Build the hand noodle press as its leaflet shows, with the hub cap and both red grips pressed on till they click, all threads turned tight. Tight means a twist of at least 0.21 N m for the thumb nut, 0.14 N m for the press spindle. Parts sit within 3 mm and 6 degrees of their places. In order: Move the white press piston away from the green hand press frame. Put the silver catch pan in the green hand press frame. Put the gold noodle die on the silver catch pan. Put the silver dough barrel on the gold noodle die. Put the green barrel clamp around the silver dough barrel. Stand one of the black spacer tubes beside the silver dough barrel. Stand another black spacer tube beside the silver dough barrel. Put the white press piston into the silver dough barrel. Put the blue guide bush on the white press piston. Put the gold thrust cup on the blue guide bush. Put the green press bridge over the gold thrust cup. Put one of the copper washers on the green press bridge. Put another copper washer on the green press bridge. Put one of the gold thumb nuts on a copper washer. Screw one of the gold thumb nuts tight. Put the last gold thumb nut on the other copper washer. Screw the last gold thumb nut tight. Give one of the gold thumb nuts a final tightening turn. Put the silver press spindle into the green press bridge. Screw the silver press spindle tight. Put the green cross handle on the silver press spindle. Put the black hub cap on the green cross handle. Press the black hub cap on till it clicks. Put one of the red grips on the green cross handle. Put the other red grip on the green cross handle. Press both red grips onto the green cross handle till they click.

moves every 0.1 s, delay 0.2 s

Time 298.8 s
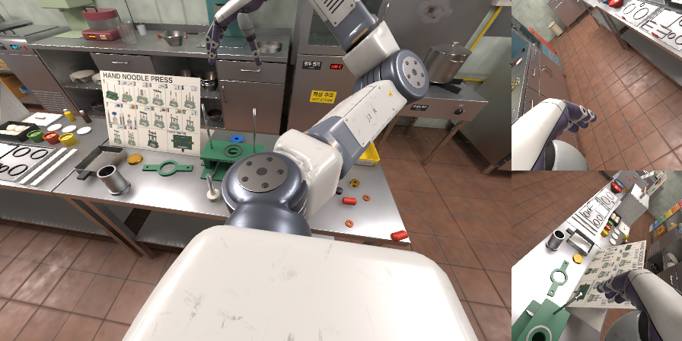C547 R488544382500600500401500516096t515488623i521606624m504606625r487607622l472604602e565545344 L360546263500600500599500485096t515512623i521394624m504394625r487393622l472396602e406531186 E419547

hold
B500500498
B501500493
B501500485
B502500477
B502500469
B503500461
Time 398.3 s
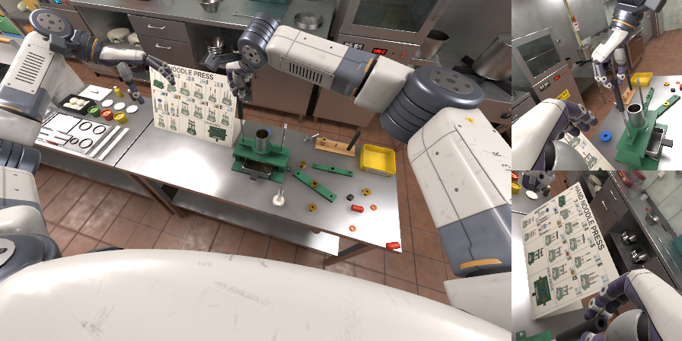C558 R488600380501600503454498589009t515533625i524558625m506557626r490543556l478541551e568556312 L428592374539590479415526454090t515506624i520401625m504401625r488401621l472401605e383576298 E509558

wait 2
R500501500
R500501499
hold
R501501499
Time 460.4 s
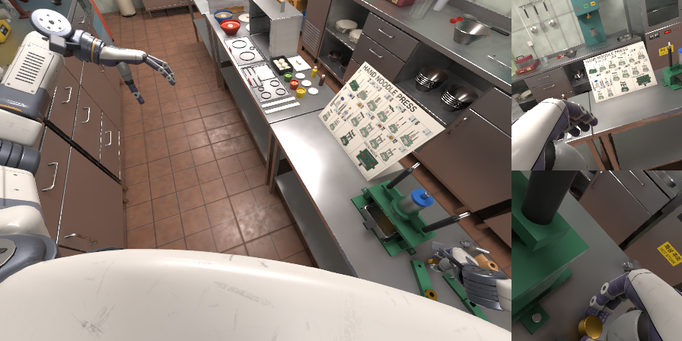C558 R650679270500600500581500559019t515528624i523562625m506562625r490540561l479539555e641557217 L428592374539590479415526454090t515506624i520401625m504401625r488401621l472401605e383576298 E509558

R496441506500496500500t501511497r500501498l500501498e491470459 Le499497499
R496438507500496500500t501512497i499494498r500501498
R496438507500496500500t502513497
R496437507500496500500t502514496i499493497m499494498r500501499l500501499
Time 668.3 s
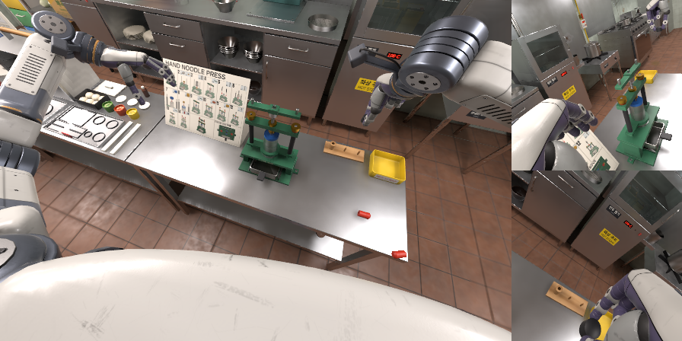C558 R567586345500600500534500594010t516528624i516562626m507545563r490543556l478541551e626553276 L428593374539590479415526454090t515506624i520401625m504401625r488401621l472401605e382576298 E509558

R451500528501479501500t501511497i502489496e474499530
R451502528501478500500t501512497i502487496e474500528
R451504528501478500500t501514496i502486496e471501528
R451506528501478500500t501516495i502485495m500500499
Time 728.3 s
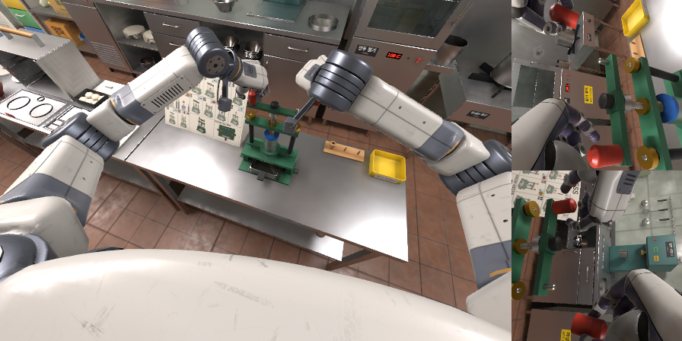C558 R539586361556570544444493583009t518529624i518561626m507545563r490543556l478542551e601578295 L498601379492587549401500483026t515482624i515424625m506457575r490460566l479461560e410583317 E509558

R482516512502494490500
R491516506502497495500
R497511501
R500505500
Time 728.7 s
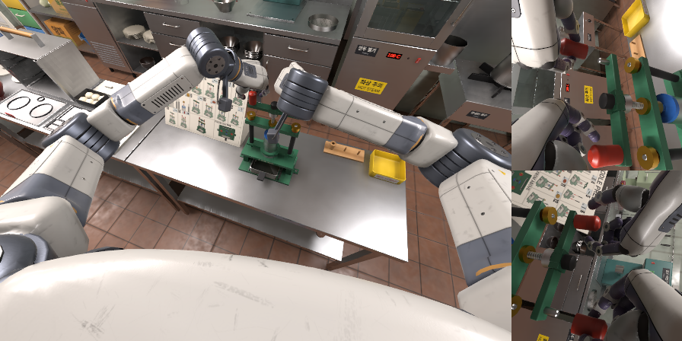C558 R532592366562560551437500577009t518529624i518561626m507545563r490543556l478542551e594578299 L498601379492587549401500483026t515482624i515424625m506457575r490460566l479461560e410583316 E509558

hold
hold
hold
R500501500
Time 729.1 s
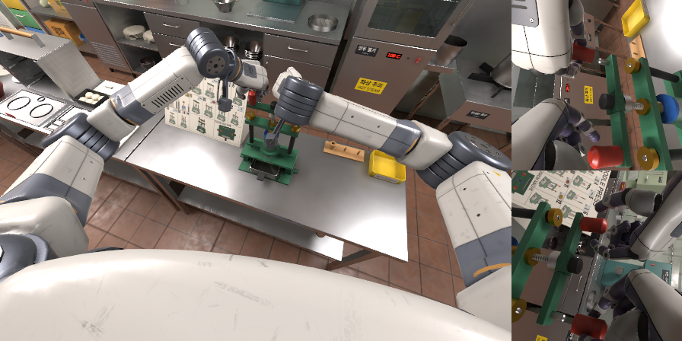C558 R532593366562559551437500577009t518529624i518561626m507545563r490543556l478542551e594579299 L498601379492587549401500483026t515482624i515424625m506457575r490460566l479461560e410583317 E509558

R500504501501500499500
R500506502
R500507502502499499500
R500506501502499499500
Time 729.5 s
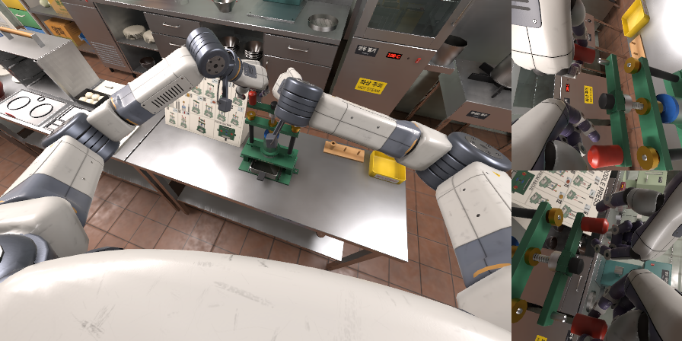C558 R532594367563558552437499577009t518529624i518561626m507545563r490543556l478542551e594579299 L498601379492587549401500483026t515482624i515424625m506457575r490460566l479461560e410583317 E509558

R501507501
R500507500
R500507500
R500506500
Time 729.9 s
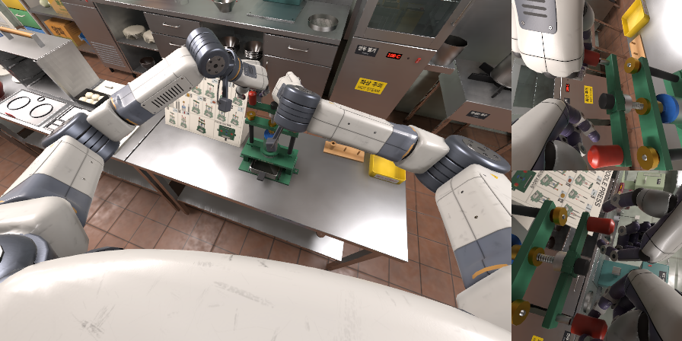C558 R532597367563557553436499577009t518529624i518561626m507545563r490543556l478542551e595581298 L498601379492587549401500483026t515482624i515424625m506457575r490460566l479461560e410583317 E509558

R500506500
R500507500
R500507500
R500507500
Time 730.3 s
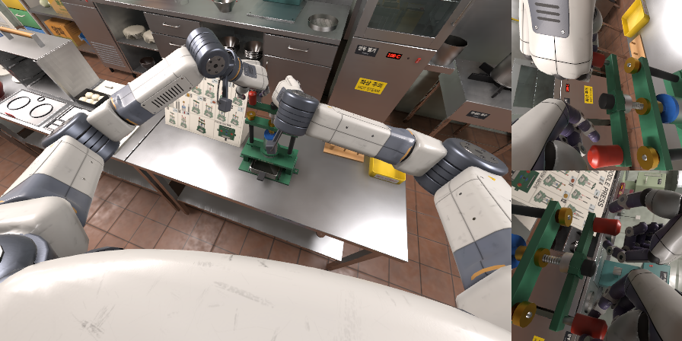C558 R532599367563557553436499577009t518529624i518561626m507545563r490543556l478542551e595582297 L498601379492587549401500483026t515482624i515424625m506457575r490460566l479461560e410583317 E509558

R500506500
R500505500
R500503500
R500502500
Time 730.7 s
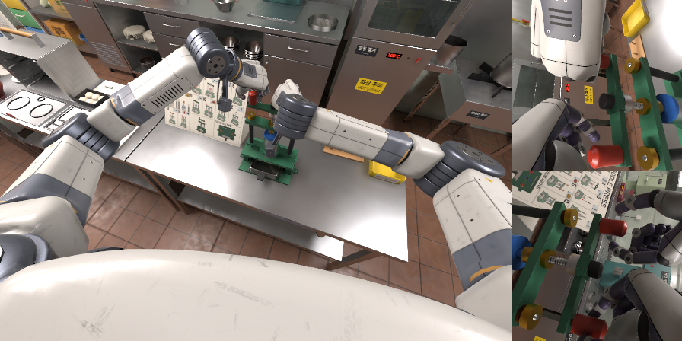C558 R532602367563557553436499577009t518529624i518561626m507545563r490543556l478542551e595583297 L498601379492587549401500483026t515482624i515424625m506457575r490460566l479461560e410583317 E509558

hold
Rt504523492
hold
Lt500498500i500502500
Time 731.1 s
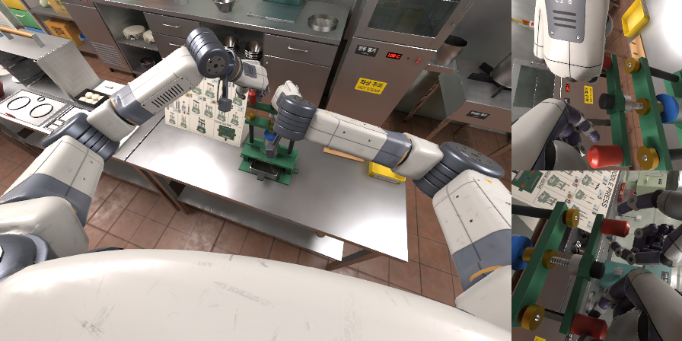C558 R532602367563557553436499577009t518529624i518561626m507545563r490543556l478542551e595583297 L498601379492587549401500483026t515482624i515424625m506457575r490460566l479461560e410583317 E509558

Lt500495500i500505500m500500499l500500499
L500501500t500497500i500503500l500501500
Lt500496500i500504500
Lt500496500i500504500m500500501
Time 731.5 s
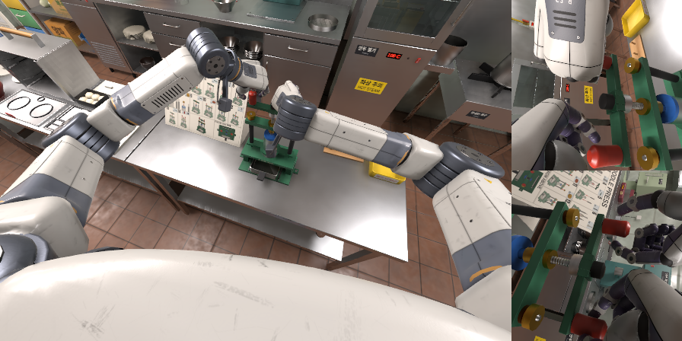C558 R532602367563557553436499577009t519529624i518561626m507545563r490543556l478542551e595583297 L498601379492587549401500483021t515478624i515428625m506457574r490460566l479461559e410583317 E509558

Li500504500m500500501
Lt500496500i500504500
Lt500496500i500504500
Lt500496500i500505500
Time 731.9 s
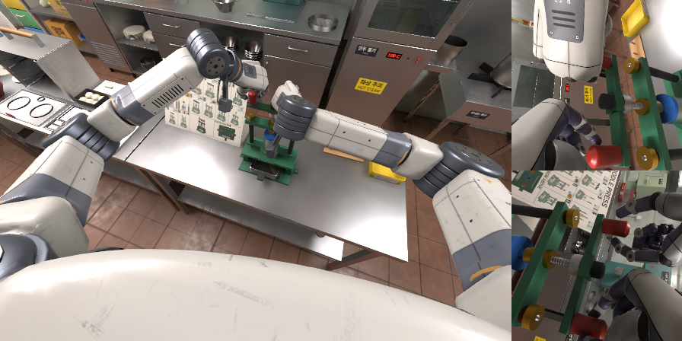C558 R532602367563557553436499577009t519529624i518561626m507545563r490543556l478542551e595583297 L498601379492587549401500483015t515475624i515432625m506457574r490460566l479461560e410583317 E509558

Lt500496500i500505500
Lt500496500i500505500
Lt500494498i501507498m500500499l500499499
Lt501485495i502514495m500500497r500500497l501500498
Lt502478492i504522491l501500497
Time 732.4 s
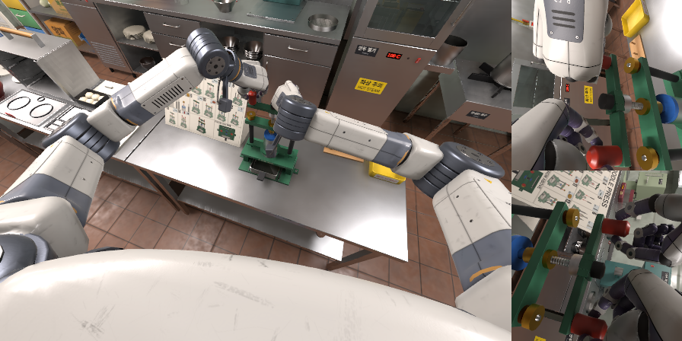C558 R532602367563557553436499577009t519529624i518561626m507545563r490543556l478542551e595583297 L498601379492587549401500483010t515471625i515435626m506457574r490460566l479461560e410583317 E509558

Li503520492m500500497r500500497l501500497
Lt502478492i503521492m500500497r500500497
Lm500500497r500500497l501500497
Lm500500497r500500497
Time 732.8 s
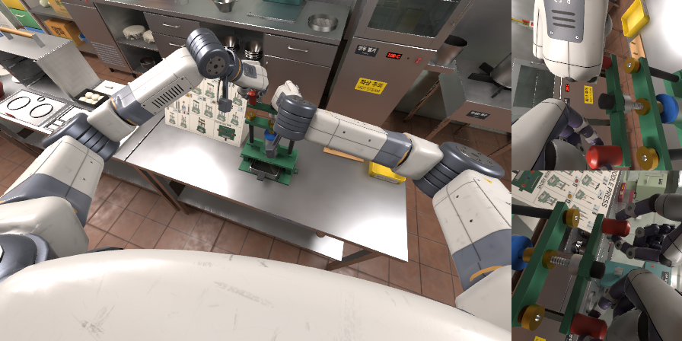C558 R532602367563557553436499577009t519529624i518561626m507545563r490543556l478542551e595583297 L498601379492587549401500483008t515470624i516437625m506456571r490460562l479461557e410583317 E509558

R500500500500501500500
Lt502478493m500500497r500499497l500499498
hold
Lm500500497l500499498
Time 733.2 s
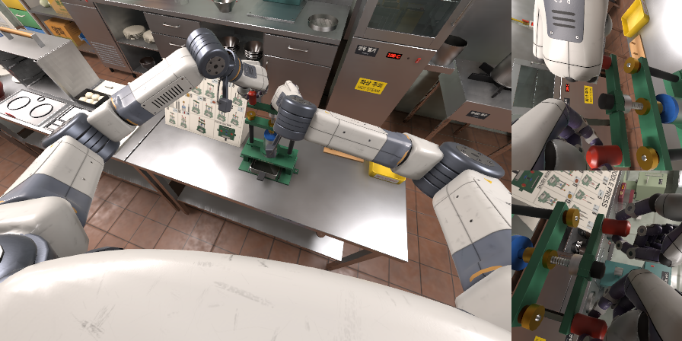C558 R532602367563557553436499577009t519529624i518561626m507545563r490543556l478542551e594583297 L498601379492587549401500483008t515470624i515437625m507456568r490460559l480461554e410583317 E509558

hold
Lm500499498r499499499l500499499
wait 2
Rt501513497i500487496 Lt502478492m500499499r500498499l500499499
Rt500501500i500499500
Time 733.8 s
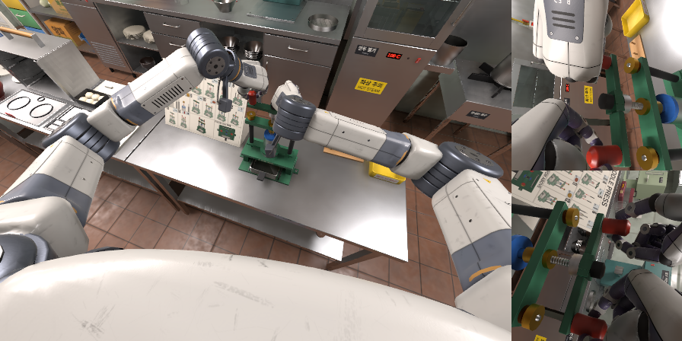C558 R532602367563557553437499577009t519529624i518561626m507545563r490543556l478542551e594583297 L498601379492587549401500483009t515470624i515437625m507455564r490459557l479459551e410583317 E509558

Rt500498500i500502500
Rt501496500i501504500
Rt500493500i500509500m500499502r500499502l500499501
Rt498494500i499509500m500499506r500498504l501498503
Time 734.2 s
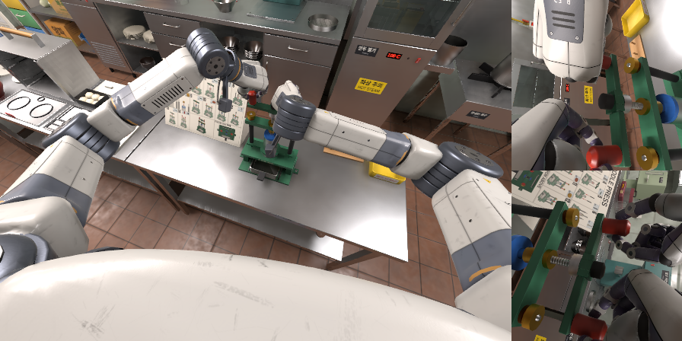C558 R532602367563557553437499577012t518527624i518563626m507545563r490543556l478542551e594583297 L498601379492587549401500483009t515470624i515437625m507455563r490457556l478458551e410583317 E509558

Rt497498500i498505500m500498507r500499503l501497504 L501500500
Rt497501500i498501499m500499507r500499506l501499505
Rm500500505
R501499501i499500500m500501504l500500503 L500500500
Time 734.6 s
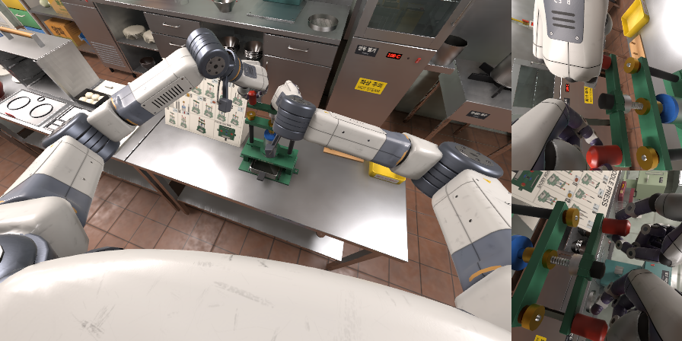C558 R532602367563557553437499577021t516521624i516571626m507543569r490541559l479539555e594583297 L498601379492587549401500483009t515470624i515437625m507455563r490457556l478458551e410583317 E509558

Rr500500502
R501499501r500500502l500500502
Rr500500502
hold
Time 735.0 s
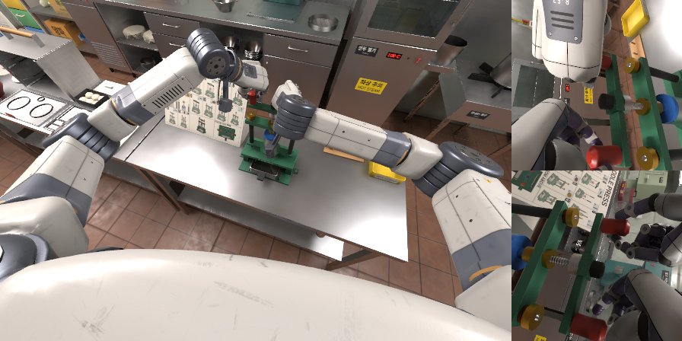C558 R532602367563557553437499577020t515523625i515571626m507543574r490541564l478539558e594583297 L498601379492587549401500483009t515470624i515437625m507455563r490457556l478458551e410583317 E509558

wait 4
Rt500505500i500494500
hold
Rt500505500i500493500
Rt500505500i500493500
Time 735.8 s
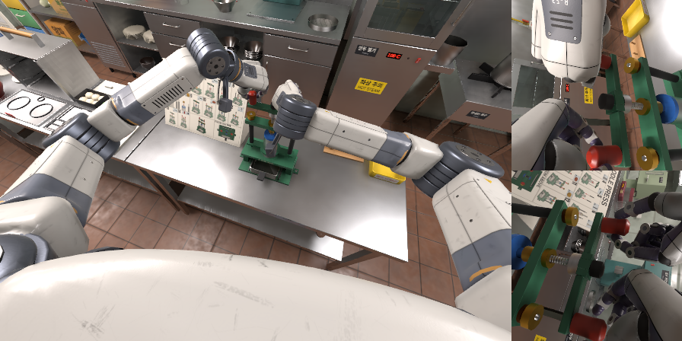C558 R532602368563557553437499577018t515524625i515570626m507544574r490541566l478539560e594583297 L498601379492587549401500483009t515470624i515437625m507455563r490457556l478458551e410583317 E509558

Rt499500500i501493500
Rt500499500
Rt500509498i501491497m500500499l501500499
Rt502520494i502485494m500500497r500500497l501500497
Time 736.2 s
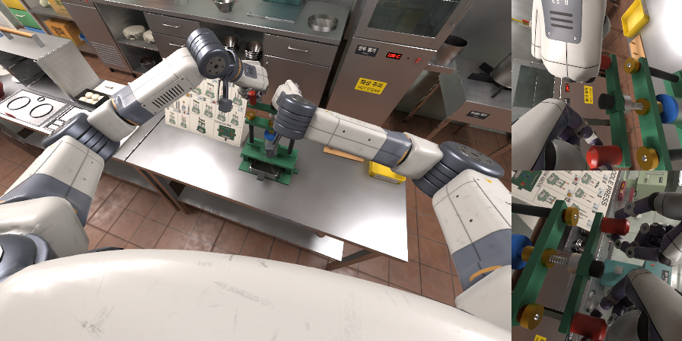C558 R532602368563557553437499577011t515526625i516562626m507544574r490541566l478539560e594583297 L498601379492587549401500483009t515470624i515437625m507455563r490457556l478458551e410583317 E509558

Rt503527491i504479491
Ri504479491m500500497r500500497
R500500500i503478491m500500497r500500497l500500498
Rm500500497l501500498
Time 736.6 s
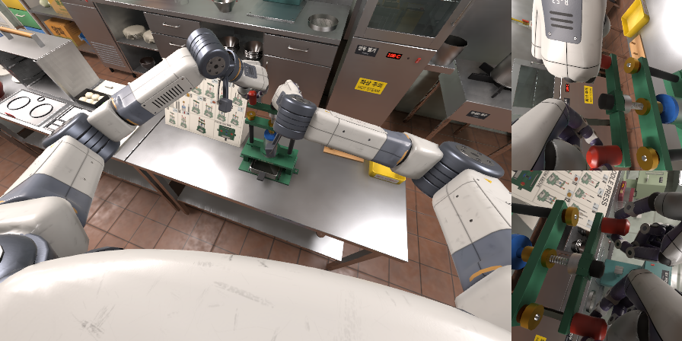C558 R532602368563557553437499577008t515529624i517560626m507544572r490541563l479539557e594583297 L498601379492587549401500483009t515470624i515437625m507455563r490457556l478458551e410583317 E509558

Rm500500497r500500497l501501498
Rm500500497r500500497l500501498
hold
Rt503524492i497478490m500500497r500501497l500500498
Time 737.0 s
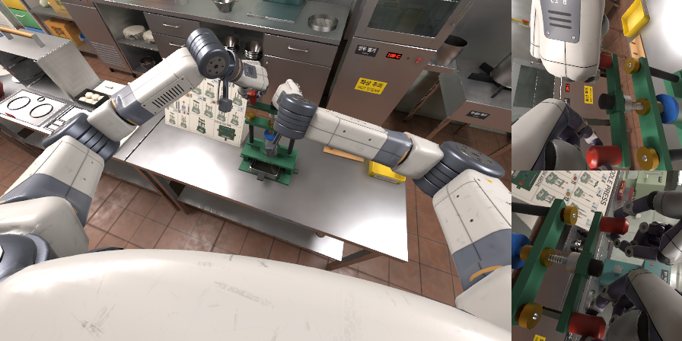C558 R532601368563557553437498577007t516529624i523559626m507544568r490541560l479540554e594583297 L498601379492587549401500483009t515470624i515437625m507455563r490457556l478458551e410583317 E509558

hold
R500500500500500500500t503524492m500501497l500501498
hold
Rt503525491i494478490r499501499
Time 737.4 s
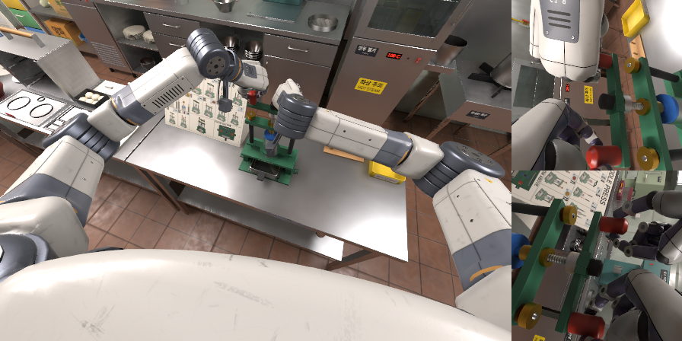C558 R532601368563557553437498577008t518529624i525559625m507544564r490541557l479540552e595583297 L498601379492587549401500483009t515470624i515437625m507455563r490457556l478458551e410583317 E509558

hold
Rt503523493
Rt502510498i496488496
Rt500499500i501500500r501499500
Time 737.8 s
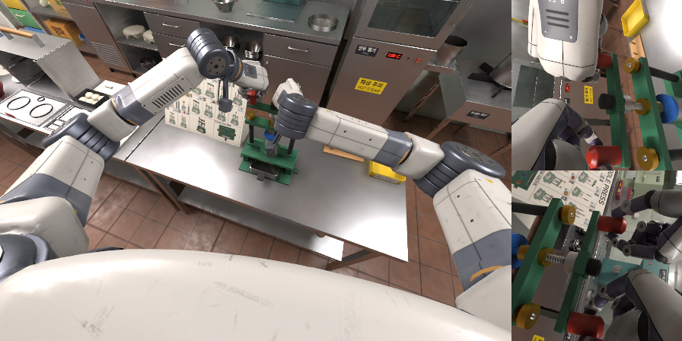C558 R532601368563557553437497577008t518529624i525559625m507545563r490542556l478541551e595583297 L498601379492587549401500483009t515470624i515437625m507455563r490457556l478458551e410583317 E509558

Rt500497500i502502500
Rt500496500i503504500
Rt499490500i500513500m500499504r500500503l500499501
Rt498492500i495514500m500498507r500499504l500498505
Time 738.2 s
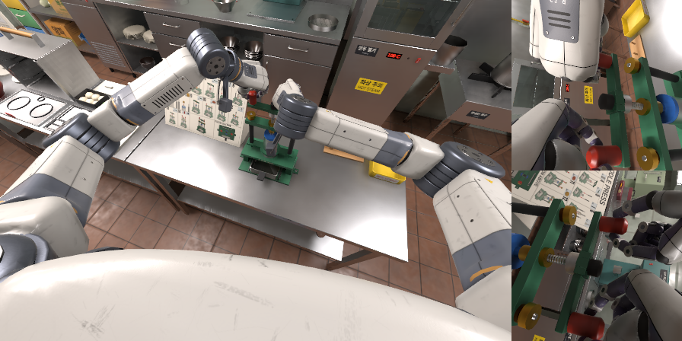C558 R532601368563557553437498577012t518525625i526561626m507545563r491541556l478541551e595583297 L498601379492587549401500483009t515470624i515437625m507455563r490457556l478458551e410583317 E509558

Rt498496500i493510500m500498507r499499507
Rt498501500i493503500m500500506
R500500500499500501500m500501505r500499503l501500502
R499501499497499503500i496499500r500500502l501500502
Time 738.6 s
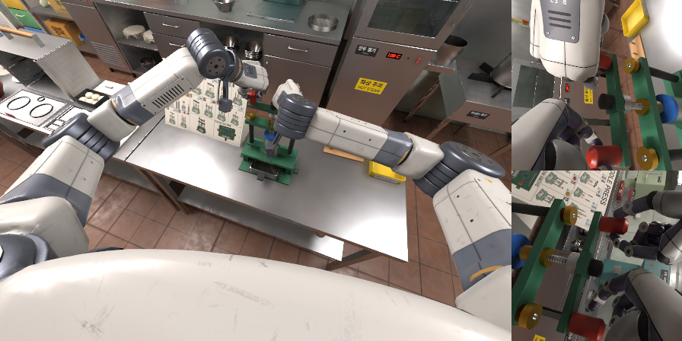C558 R532601368563557553437498577025t516518625i520574626m507543570r490540562l478539556e595583297 L498601379492587549401500483009t515470624i515437625m507455563r490457556l478458551e410583317 E509558

R500500499493499506500r500500502
R501499500490498510500l500500502
R502497501487498514500r500500502l500500502
R502497501486498516500
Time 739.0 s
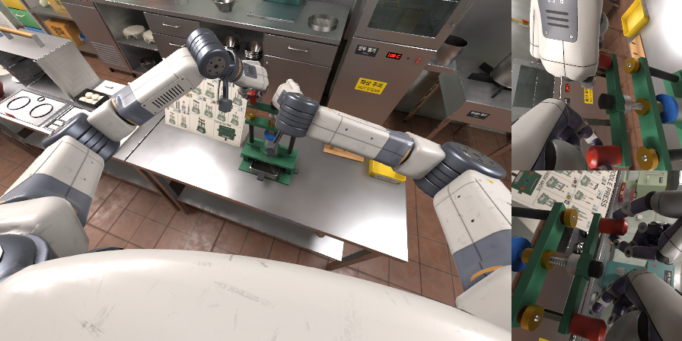C558 R532602367561561551436499577024t515520625i516574626m507544574r490540565l479539558e595583297 L498601379492587549401500483009t515470624i515437625m507455563r490457556l478458551e410583317 E509558

R502496500486498516500
R502497500486498515500
R502498500489498512500
R501498501493499508500
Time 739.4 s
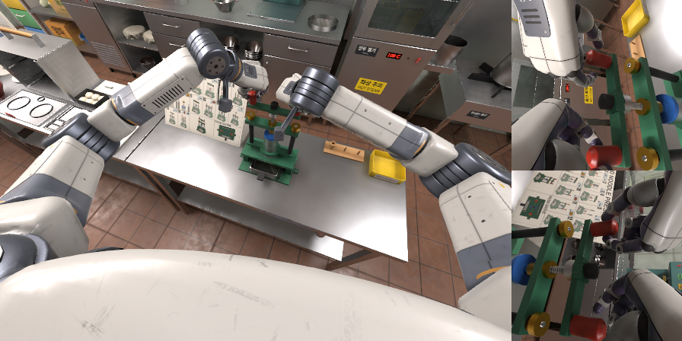C558 R532601367544581539434500575024t515520625i515574626m507544574r490540566l479539559e599583295 L498601379492587549401500483009t515470624i515437625m507455563r490457556l478458551e410583317 E509558

R501499501496499504500
hold
hold
hold
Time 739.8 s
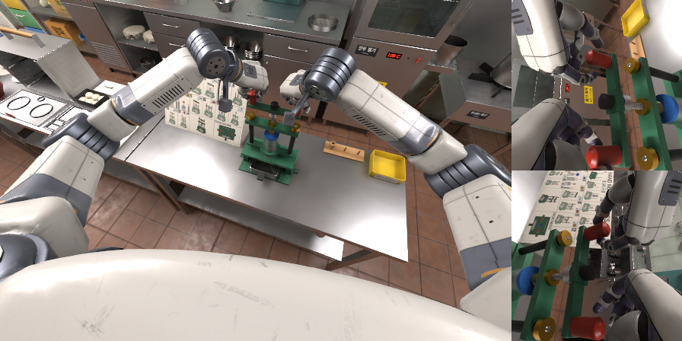C558 R532601367535588532433500574024t515520625i515574626m507544574r490540566l479539559e599582294 L498601379492587549401500483009t515470624i515437625m507455563r490457556l478458551e410583317 E509558

hold
R500500499t500502500i500498500
Rt500506500i500493500
Rt500507500
Rt500506499i500493499
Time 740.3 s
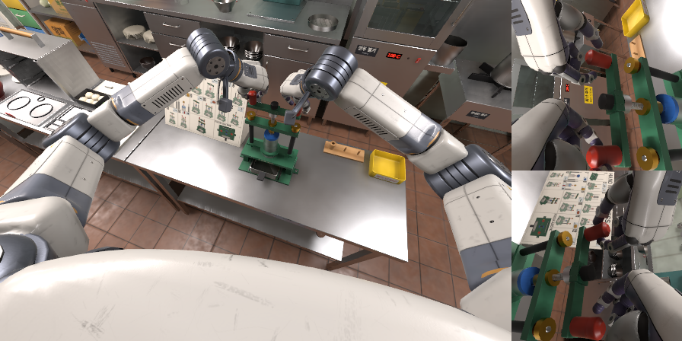C558 R532601367535588532433500574021t515522625i515571626m507544574r490540566l479539559e599582294 L498601379492587549401500483009t515470624i515437625m507455563r490457556l478458551e410583317 E509558

Rt500506500i500493500
Rt500505500i500494500
Rt499500500i500499500
Rt501508497i501492497m500500499r500501499l500500499
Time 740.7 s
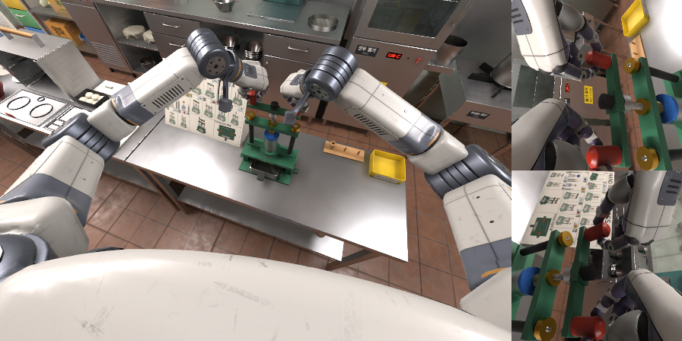C558 R532601367535588532433500574011t515528625i515564626m507544574r490540566l479539559e599582294 L498601379492587549401500483009t515470624i515437625m507455563r490457556l478458551e410583317 E509558

Rt502517495i503484494m500500497r500500497l500500497
Rt502523492i503478491l501500497
Ri503479492m500500497r500500497
Rt502523492i504479492m500500497r500500497l501501498
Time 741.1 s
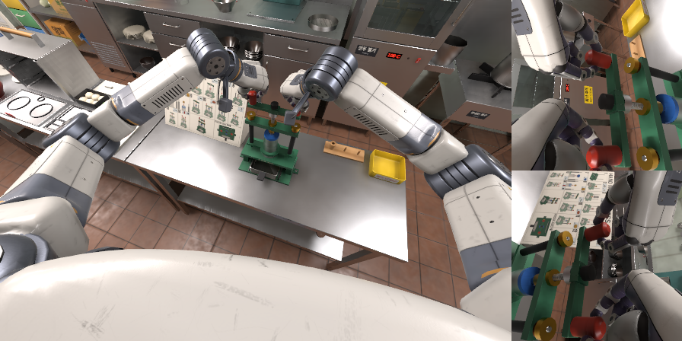C558 R532601367535588532433500574009t515529624i515562625m507544572r490540564l479539557e599583294 L498601379492587549401500483009t515470624i515437625m507455563r490457556l478458551e410583317 E509558

Rm500500497r500500497l501500498
Rm500500497r500500497l500500498
Rt502522493m500500497r500500497l500500498
hold
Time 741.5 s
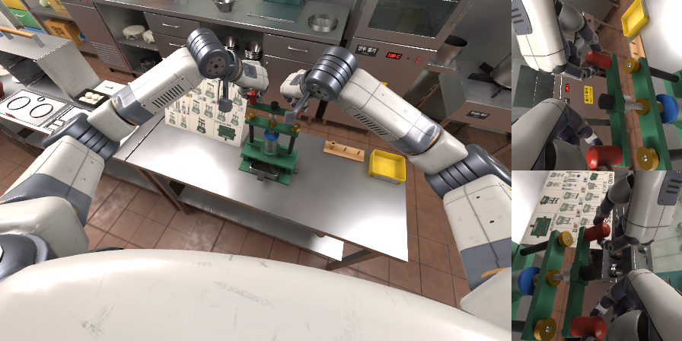C558 R532601367535588532433500574009t515530624i517563625m507544568r490540561l479540555e599583294 L498601379492587549401500483009t515470624i515437625m507455563r490457556l478458551e410583317 E509558

Rm500500497r500501497l500501498
Rt504531487i505470486m500500497 Lt504468486i505529487
Rt504534485i505467484 Lt505466484i506531485
Rt504535484i506466483m500501498r499501499l500501499 Lt505465484i506533484
R500501500 L500501500
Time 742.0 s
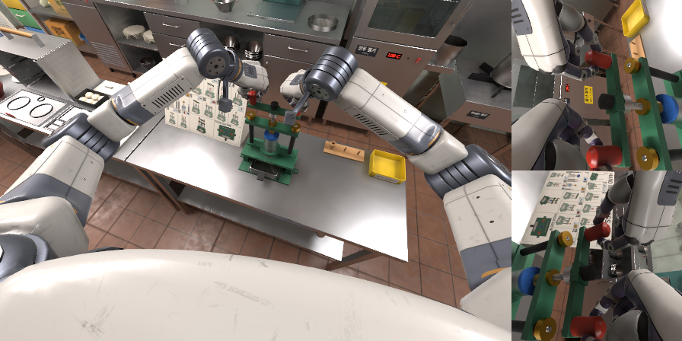C558 R532601367535588532433500574008t515530624i515562625m507544564r490541557l479541552e599583294 L498601379492587549401500483008t515469624i517437625m507455563r490457556l478458551e410583317 E509558

R500502500r500501499 L500502500
R500503500t505534485r500502499 L500503500
R500504500 L500504500
R500505500 L500505500
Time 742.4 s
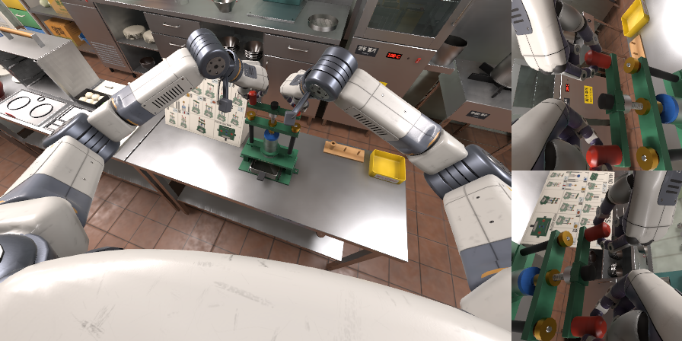C558 R532601367535588532433500574008t515531624i516563625m507545563r490542556l478542551e599583294 L498601379492587549401501483008t515469624i515437625m507455563r490457556l478458551e410583317 E509558

R500507500 L500507500
R500508500 L500508500
R500509501 L500508501
R500508501
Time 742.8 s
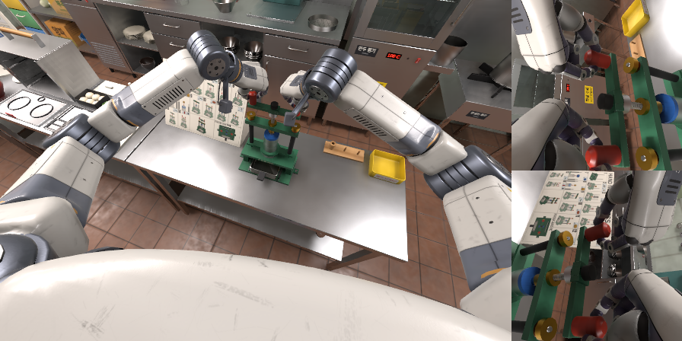C558 R532602367535588532433499574008t514531624i516563625m507545562r490543556l478542551e600583294 L498602379492586550401501483008t514469624i515437625m507455563r490457556l478458551e410584317 E509558

hold
hold
hold
hold
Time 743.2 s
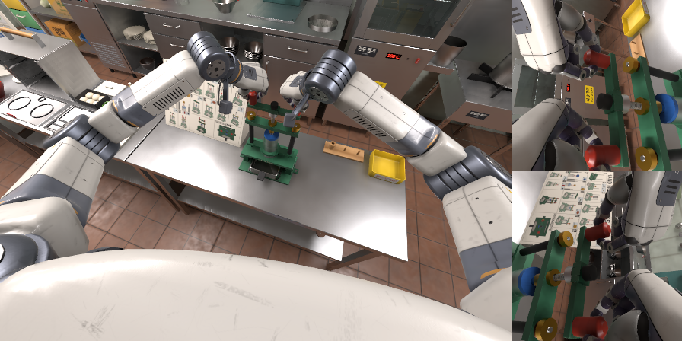C558 R532602367535588533433499574008t514531624i515563625m507545562r490543556l478542551e600583295 L498602380492586550401501483008t513469624i515437625m507455563r490457556l478458551e410584317 E509558

hold
R500508501 L500508501
Lt508466484
R500509501 L500509501
hold
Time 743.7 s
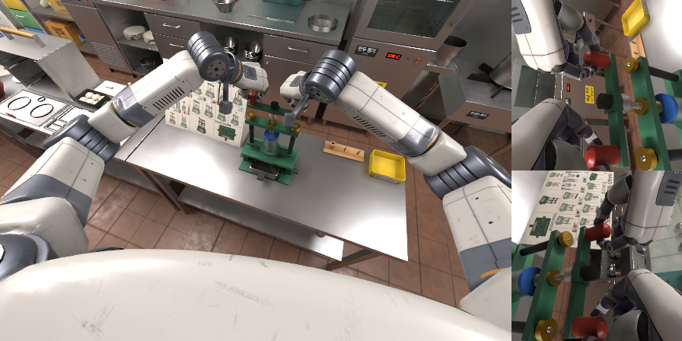C558 R532602368535588533433499574008t513531624i515563625m507545562r490543556l478542551e600583295 L498602380493586550401501483007t513468624i515437625m507455563r490457556l478458551e410584317 E509558

Rt508534485 L500510501
hold
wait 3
Lt509466484
hold
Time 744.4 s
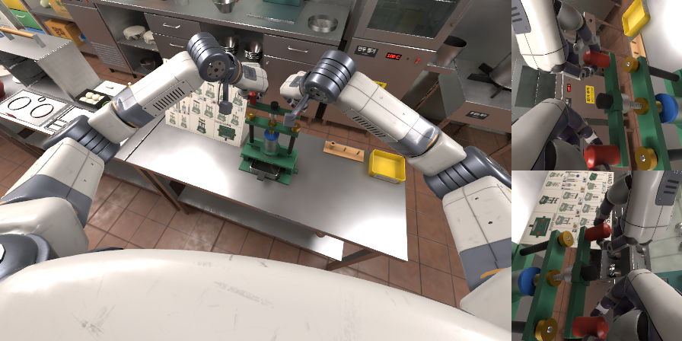C558 R532602368535588533433499574008t513531624i516563625m507545562r490543556l478542551e600583295 L498602380493586550401501483007t513468623i515437625m507455563r490457556l478458551e410584317 E509558

R500510501
L501510501
R500511501 L501511501
R500511501t510534484 L501512501
hold
R500511501
Lt511466484i507532485
hold
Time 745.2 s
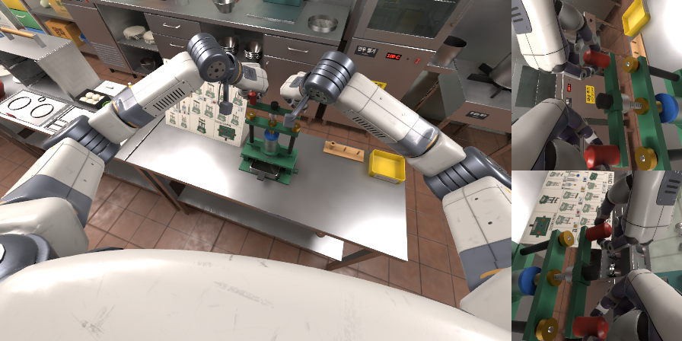C558 R532602368535588533433499574008t513531624i516562625m507545562r490543556l478542551e600584295 L498603380493586550401501483007t513468623i515437625m507455563r490457556l478458551e410584317 E509558

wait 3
R500507501 L501507500
R500503501 L501504500
R499501501 L501501500
R499499501 L501499500
R499497500 L501497499
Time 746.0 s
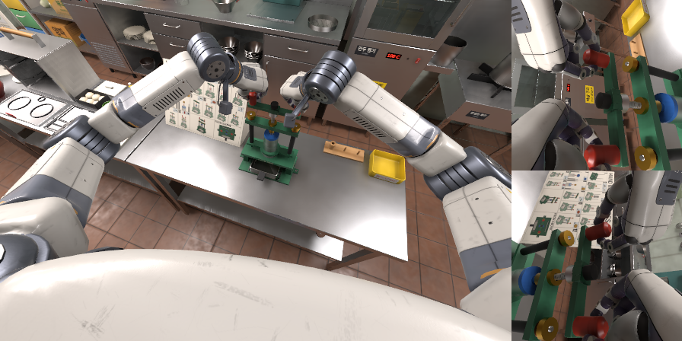C558 R532602367535588532433500574008t514531623i516562625m507545562r490543556l478542551e600583294 L498602380492586550401501483007t515469624i515437625m507455563r490457556l478458551e410584317 E509558

R499496500 L501496499500500500500
hold
hold
hold
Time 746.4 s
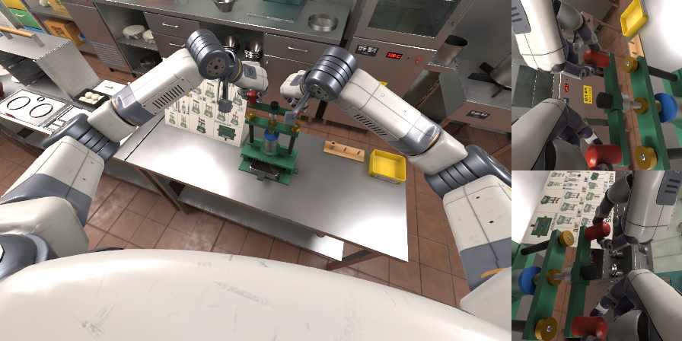C558 R532601367535588531432501574009t515530624i516562625m507545562r490543556l478542551e599583294 L498602379492587549401500484008t517469624i515438625m507455563r490457556l478458551e410583316 E509558

hold
hold
hold
hold
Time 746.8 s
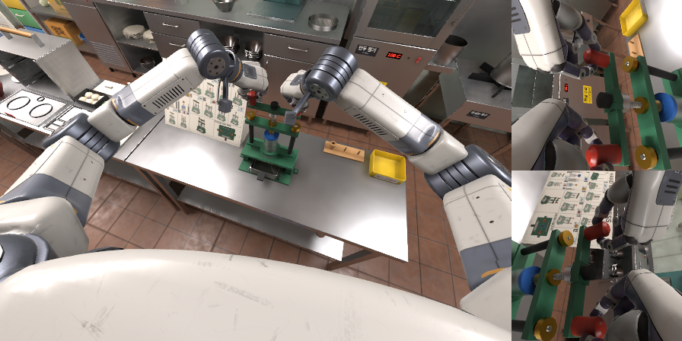C558 R532601367535588531432501574009t516530624i516562625m507545562r490543556l478542551e599583294 L498602379492587549401500484008t517469624i515438625m507455563r490457556l478458551e410583316 E509558

hold
hold
R499497499t507533486i506469485 L501496499t505467485i506530486
R499496499t506530488i505472487 L501495499t504470487i505527488
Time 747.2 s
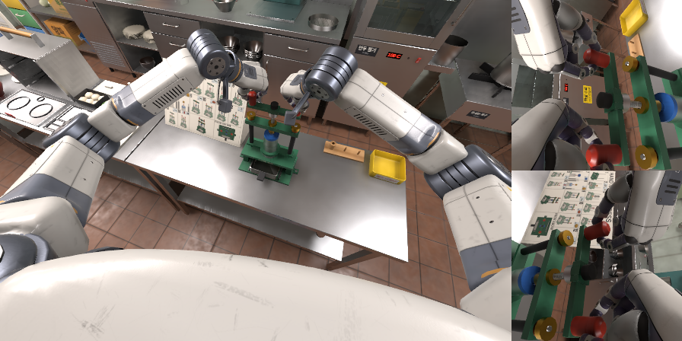C558 R532601367535588531433501574009t517530624i516562625m507545562r490543556l478542551e599583294 L498602379491587549401500484008t518469624i515438625m507455563r490457556l478458551e410583316 E509558

Rt506528489i505474489 Lt504472489i505525490
R499495499t505527490i504475490 Lt504473490i504524491
Rt505526491i505477491 Lt503474490i504523491
Rt503525491i502476490 Lt503475491i504522492
